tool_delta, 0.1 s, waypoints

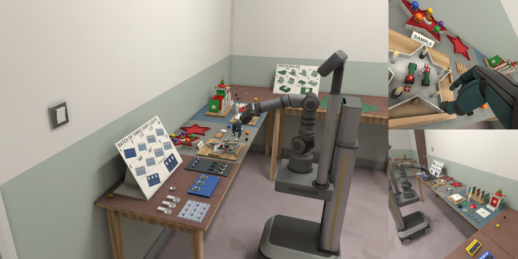R 254 763 1836, 0 100 -1, -53 0 85, 17, tips 12 19 105, 13 60 106, 5 37 64. Base. Camera 1640, 0 37 93, 100 1 0

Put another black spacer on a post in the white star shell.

R458519504500499508501t500500500i500500500m500500500 B500501500
